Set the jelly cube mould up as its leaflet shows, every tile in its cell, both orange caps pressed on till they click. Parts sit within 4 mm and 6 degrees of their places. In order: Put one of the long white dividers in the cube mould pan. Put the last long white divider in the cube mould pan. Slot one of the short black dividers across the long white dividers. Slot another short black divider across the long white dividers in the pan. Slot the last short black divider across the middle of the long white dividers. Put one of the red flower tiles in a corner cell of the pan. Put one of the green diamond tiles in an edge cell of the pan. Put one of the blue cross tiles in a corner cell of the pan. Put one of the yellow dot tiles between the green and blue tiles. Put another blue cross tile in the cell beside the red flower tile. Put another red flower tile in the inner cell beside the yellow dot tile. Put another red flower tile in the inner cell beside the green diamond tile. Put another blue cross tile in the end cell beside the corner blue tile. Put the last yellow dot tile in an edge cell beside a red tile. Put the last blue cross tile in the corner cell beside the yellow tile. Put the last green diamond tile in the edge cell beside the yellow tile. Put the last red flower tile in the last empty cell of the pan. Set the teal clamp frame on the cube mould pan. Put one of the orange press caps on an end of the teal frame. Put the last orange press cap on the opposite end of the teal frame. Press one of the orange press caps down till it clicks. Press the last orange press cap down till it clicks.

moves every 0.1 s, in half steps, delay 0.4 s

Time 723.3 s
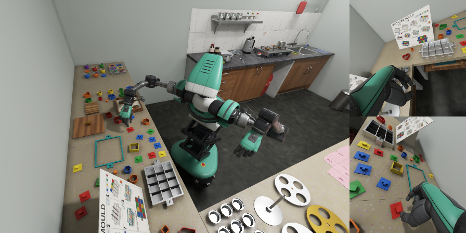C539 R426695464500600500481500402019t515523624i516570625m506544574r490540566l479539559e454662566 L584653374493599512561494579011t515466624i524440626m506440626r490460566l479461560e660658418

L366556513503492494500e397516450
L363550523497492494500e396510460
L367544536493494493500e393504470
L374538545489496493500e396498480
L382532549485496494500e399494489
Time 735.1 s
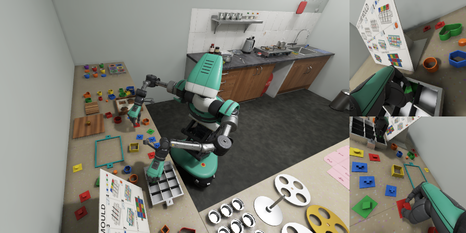C539 R440693463500600500457500410007t516531624i515563625m506545563r490543556l478542551e455662569 L479704364498600499539502592006t515469624i516441626m507455563r490458556l478458551e574669399

Lt499501500i500499500
Lt500502500i500498500
Lt500502500i500498500
Lt500503500i500497500
Lt499503500i499495500m500502503r500501503l500501503
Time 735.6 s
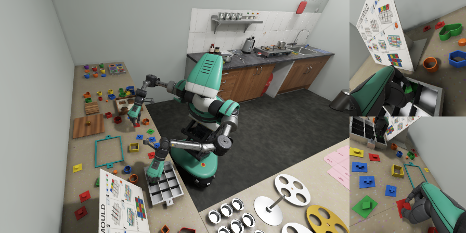C539 R440693463500600500457500410007t516531624i515563625m506545563r490543556l478542551e455662569 L479704365498600499539502592007t516469624i516440626m507455563r490457556l478458551e574669399

Lt499501500m500503505r500501504
Lm500500506r500503505l501502506
Lm500500504r500501506l500501503
L500496500t500503500i500496499
L500490500i500496499m500500502r500499503l500500502
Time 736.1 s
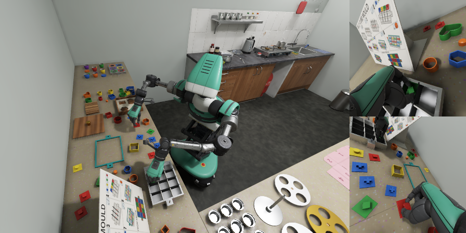C539 R440693463500600500457500410007t516531624i515563625m506545563r490543556l478542551e455662569 L479704365498600499539502592012t515473624i516436626m507456563r490458557l478458551e574669399

L500480500i500495499m500500502r500500502
L500470500m500500502r500500502
L505464507500502500500i500499501m500500502l500500502e502478498
L514462516500504498500i500501501m499500503
R505498492 L529468533500506498500t500498500i500503501l501501502
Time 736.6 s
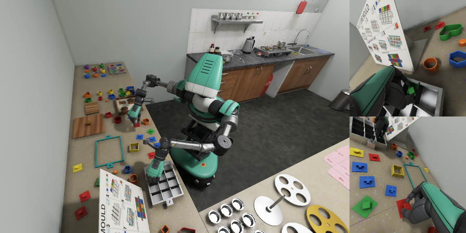C539 R440693463500600500457500410007t516531624i515563625m506545563r490543556l478542551e455662569 L479704364498600499539502592016t515475624i515432625m507457570r490460564l478460556e574669399

R511500477 L544486553500510500500t500496499i500503499l501501501
R519500454e485490456 L559498567500514500500t501491498i501507498m500499499r500500498l501500499
R530500425 L566502576502516498500t501500500i500502500m500499501r499500500l501500500
R539498406 L568502580502518496500t500502501l500500501
R541502398 L569502582502518496500r500500501l500500501e562504489
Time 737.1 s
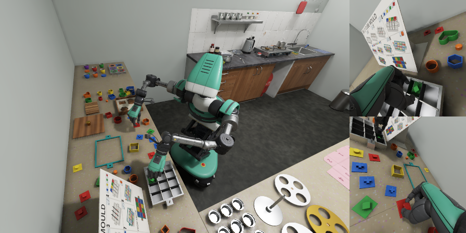C539 R440693463500600500457500410007t516531624i515563625m506545563r490543556l478542551e455662568 L482695368498600499541502591018t515476624i515430626m506457573r490460566l478461559e577665398

R541500398 L569500582502516498500e559500490
R541498398e499486395 L569500582502516498500e555500494
R542498396e508486394 L566500580502516498500e549502497
R542496396e516488395 L564500575502516496500e544500501
R544500396t500511497e523492396 L554502562502514496500e534500502
